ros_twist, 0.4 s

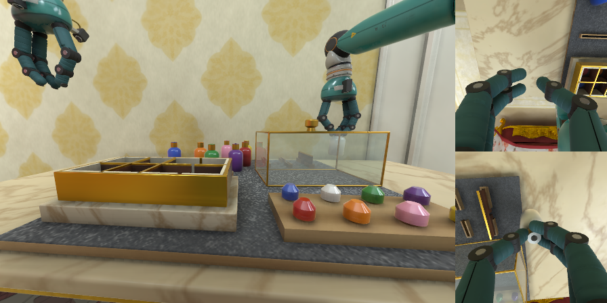R 666 -276 918, -1 -5 -100, 1 -100 5, 4, tips 0 -11 145, 12 5 146, -12 15 147. L 465 375 1020, 0 -1 -100, -1 -100 1, 13, tips 0 16 146, 12 -14 147, -12 -14 147. Base. Head 5 8. Camera 181 8 919, 99 9 -14, 9 -100 0

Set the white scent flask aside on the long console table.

right_twist: {linear: {x: -0.002, y: -0.035, z: -0.071}, angular: {x: 0.00, y: 0.02, z: 0.00}}
right_gripper: {position: 0.000}
right_thumb: {thumb_x: 0.000, thumb_y: 0.000, thumb_z: 0.000}
right_index: {index_x: 0.000, index_y: 0.000, index_z: 0.000}
right_middle: {middle_x: 0.000, middle_y: -0.003, middle_z: 0.000}
left_twist: {linear: {x: 0.000, y: 0.000, z: 0.000}, angular: {x: 0.00, y: 0.00, z: 0.00}}
left_gripper: {position: 0.013}
left_thumb: {thumb_x: 0.000, thumb_y: 0.000, thumb_z: 0.000}
left_index: {index_x: 0.000, index_y: 0.000, index_z: 0.000}
left_middle: {middle_x: 0.000, middle_y: 0.000, middle_z: 0.000}
cmd_vel: {linear: {x: 0.000, y: 0.000}, angular: {z: 0.000}}
head: {pan: 0.00, tilt: 0.00}
